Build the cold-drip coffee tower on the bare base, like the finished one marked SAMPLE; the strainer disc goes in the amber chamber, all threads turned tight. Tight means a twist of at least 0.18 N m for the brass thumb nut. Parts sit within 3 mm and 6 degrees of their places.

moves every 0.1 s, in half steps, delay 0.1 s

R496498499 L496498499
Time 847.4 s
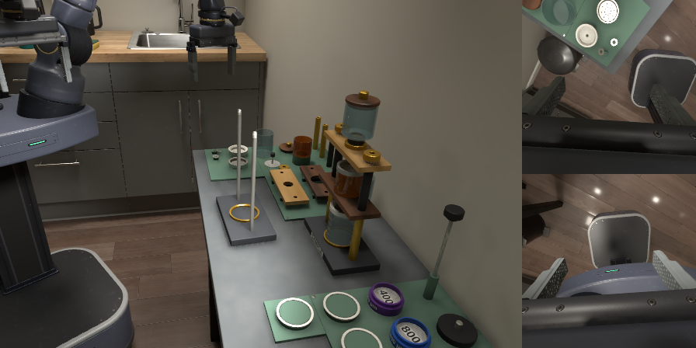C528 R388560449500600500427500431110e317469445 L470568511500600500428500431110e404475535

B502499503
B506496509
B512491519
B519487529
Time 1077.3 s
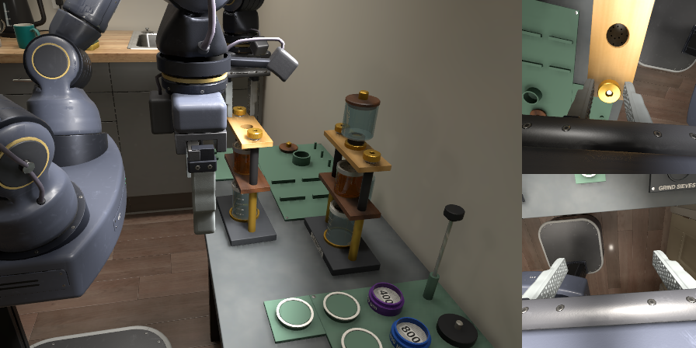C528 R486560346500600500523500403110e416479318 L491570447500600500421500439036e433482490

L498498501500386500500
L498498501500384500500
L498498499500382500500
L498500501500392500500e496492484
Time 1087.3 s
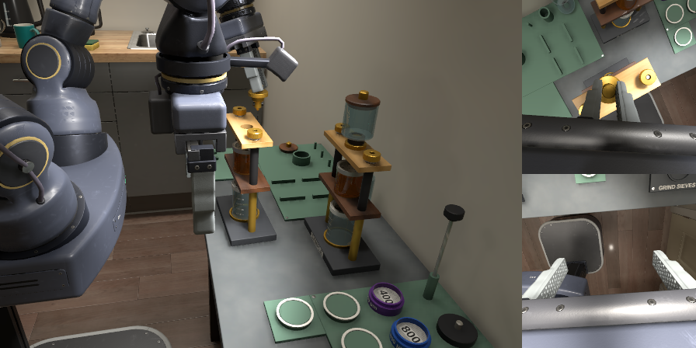C528 R485560346500600500523500403110e416479318 L499553433533594490469500405017e420475485

hold
L496498499
hold
L498500499
L498516499
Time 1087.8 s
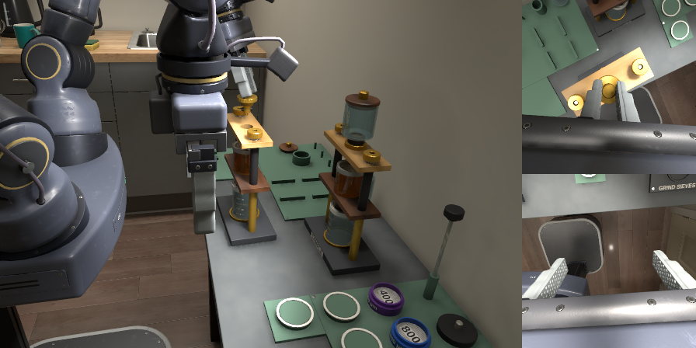C528 R486560346500600500523500403110e416479318 L497555432532594490469500405017e420474485

L498534501
L498536501
L498528501
L498526501
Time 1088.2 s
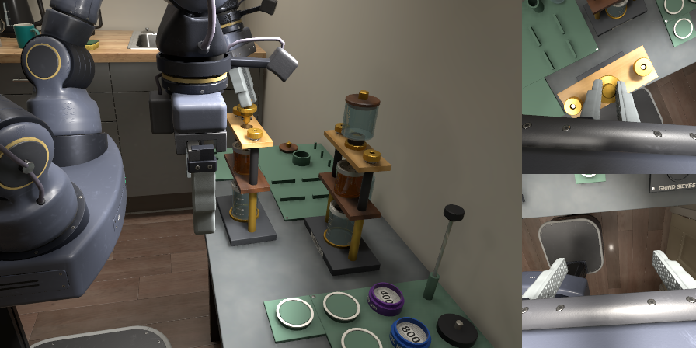C528 R486560346500600500523500403110e416479318 L497561432532594490469500405017e423475484

L496526499
L496526499
L498524501
L498518501
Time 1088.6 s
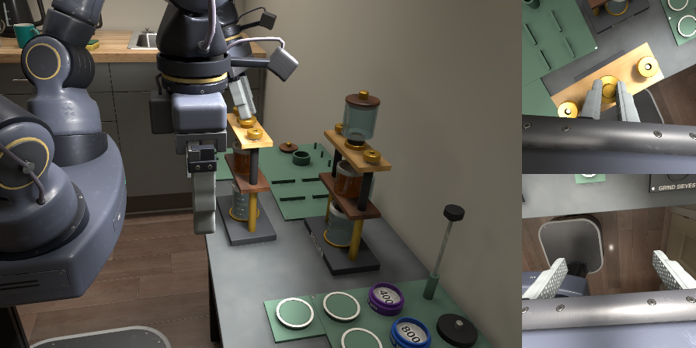C528 R486560346500600500523500403110e416479318 L497566432532594490469500405017e425476484

hold
hold
L496502501500500500515
hold
hold
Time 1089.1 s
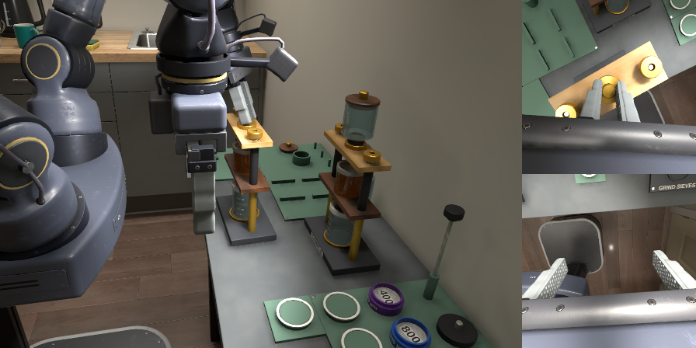C528 R486560346500600500523500403110e416479318 L497568432532594490469500405017e426476484

hold
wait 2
L498498501
L501474504500498500500
L509450513500498500540
